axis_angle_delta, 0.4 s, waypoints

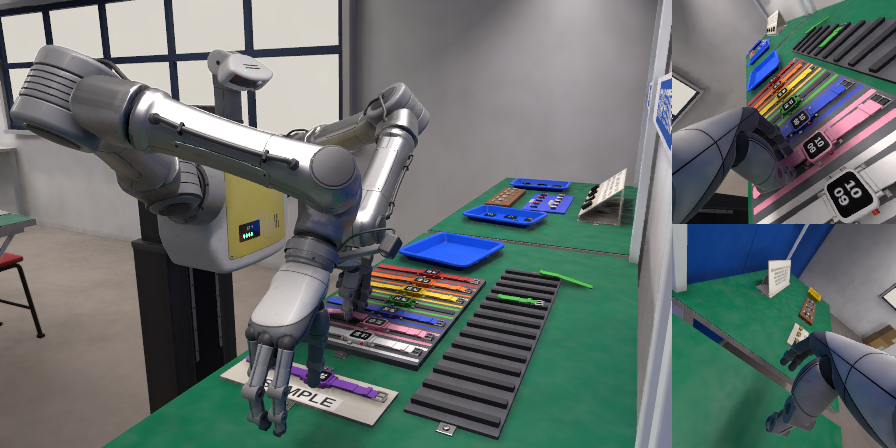R 555 -513 109, 0 0 -100, 0 -100 0, 77, tips 11 4 134, 26 98 136, 7 98 136, -11 43 71. L 413 -90 23, -10 2 -100, -2 -100 -2, 16, tips 16 -35 134, 25 -66 136, 7 -66 135, -11 -47 60. Base. Camera 850 -956 444, -47 85 -24, 88 48 -1

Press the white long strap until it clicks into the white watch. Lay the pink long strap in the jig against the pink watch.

right position: 0.0 0.0 0.0; gripper: 7.8; thumb: 0.1 0.1 0.0; index: 0.0 0.0 0.0; middle: 0.0 0.0 0.0; ring: 0.0 0.1 0.0
left position: 0.0 -0.1 -0.4; rotation: 0.31 -0.95 -0.05 0.3; gripper: 0.0; thumb: -0.3 -1.1 -0.3; index: 0.0 0.7 -0.2; middle: 0.0 0.4 -0.2; ring: 0.0 0.0 0.0
